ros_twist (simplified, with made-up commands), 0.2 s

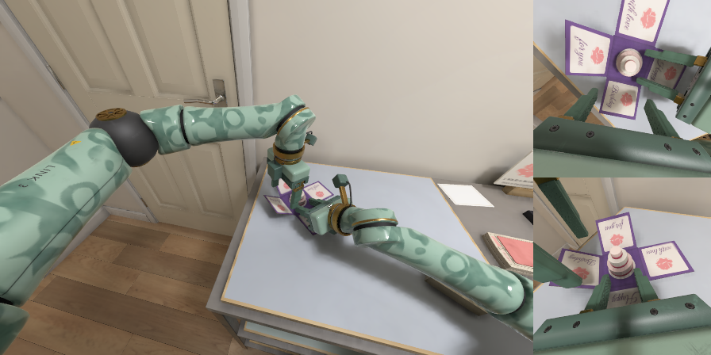R 556 -24 34, 62 55 -56, 67 -74 0, 41. L 547 41 83, 0 0 -100, -74 -67 0, 82. Base. Camera 207 17 446, 72 16 -67, 21 -98 0

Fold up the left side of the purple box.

right_twist: {linear: {x: 0.000, y: 0.000, z: 0.000}, angular: {x: 0.00, y: 0.00, z: 0.00}}
right_gripper: {position: 0.041}
left_twist: {linear: {x: 0.007, y: -0.004, z: 0.012}, angular: {x: -0.40, y: -0.28, z: -0.13}}
left_gripper: {position: 0.078}
cmd_vel: {linear: {x: 0.000, y: 0.000}, angular: {z: 0.00}}
